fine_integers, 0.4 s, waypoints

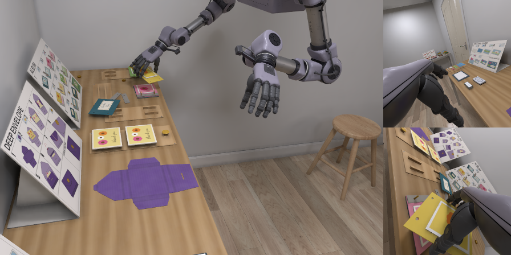R 332 -456 86, 26 -18 -95, 87 47 15, 96, tips 17 -15 122, 26 102 124, 5 102 124, -16 102 121, -42 110 98. L 329 401 300, 45 18 -87, -30 -89 -34, 96, tips 15 12 123, 26 -105 124, 5 -106 125, -16 -106 122, -40 -102 103. Base. Camera 875 1129 752, -39 -77 -50, -90 44 3
33209,-45624,8630,14723,24036,-314,9600,1686,-1503,12197,2563,10233,12413,500,10203,12350,-1570,10162,12120,-4155,11020,9760,32939,40093,30006,-27494,5445,-6106,9600,1503,1198,12309,2592,-10542,12444,500,-10619,12530,-1612,-10636,12167,-3972,-10203,10318,0,0,0

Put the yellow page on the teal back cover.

34362,-46088,6447,21729,21419,1132,8834,1672,-632,12445,2576,9947,12468,500,9907,12444,-1580,9868,12181,-4129,11046,9780,32939,40092,30001,-27499,5446,-6106,9600,1500,1195,12310,2592,-10540,12445,500,-10616,12531,-1612,-10635,12167,-3972,-10201,10319,-1,-11,-1
